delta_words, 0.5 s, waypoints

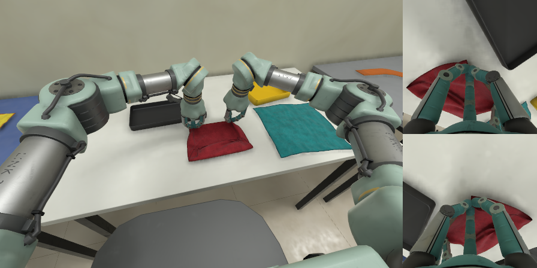R 122 450 519, -6 98 20, 29 21 -93, 0, tips 0 -4 148, 9 6 147, -5 4 149. L -33 450 482, -3 98 20, -14 -20 97, 0, tips 0 4 147, 7 -3 148, -6 -4 149. Base. Head -11 46. Camera 499, 0 72 69, 100 0 0

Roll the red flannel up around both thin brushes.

R right 19 up 56 near 80 tipnear 5 tipright 1 open 35t500526481i469481475m531481472 L right 18 up 57 near 80 tipnear 5 tipright 1 open 38t500475482i467518472m533519471 B500500500
